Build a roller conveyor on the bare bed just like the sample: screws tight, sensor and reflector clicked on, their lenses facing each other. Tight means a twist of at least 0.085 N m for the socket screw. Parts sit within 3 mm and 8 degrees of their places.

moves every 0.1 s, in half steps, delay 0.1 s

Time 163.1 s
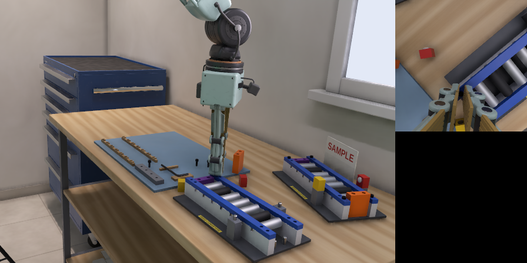C516 R514590483500600500468500405008e427433448

R501500502500582500500
R501500502500584500500
R501500502500584500500
R501500502500582500500
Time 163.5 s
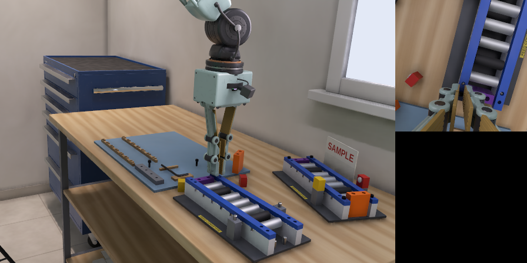C516 R514590483500600500419500441008e427433449

R501500502500582500500
R501500502500584500500
R501500502500584498500
R501500502500582498500
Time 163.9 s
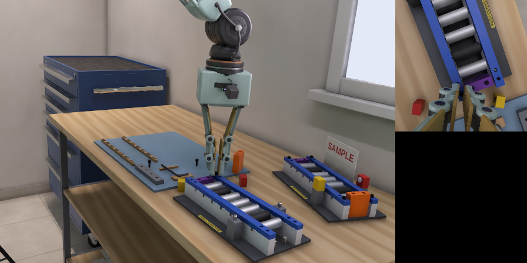C516 R514590483500600499400500507008e427434449

R501500502500582498500
R501500502502582500500
R503500503502582500500
R503500503502584500500
